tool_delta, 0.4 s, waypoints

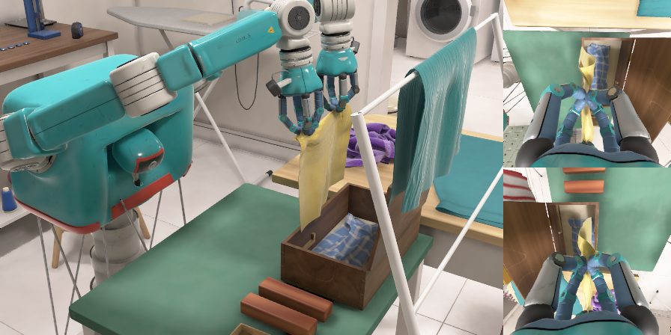R 97 435 1057, 14 99 -10, -19 12 97, 1, tips 0 -8 118, 8 0 119, 0 6 124, -6 0 124. L 175 434 1178, 8 100 -3, 97 -7 21, 1, tips 0 5 118, 11 0 116, 0 -10 120, -6 0 120. Base. Camera 737, -1 44 90, 100 1 0

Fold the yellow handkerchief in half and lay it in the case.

R494494503501500500499t500521483i470500471m500452451r545500451 L494506502500500500499t500479483i475500481m500535466r534500465 B500500500
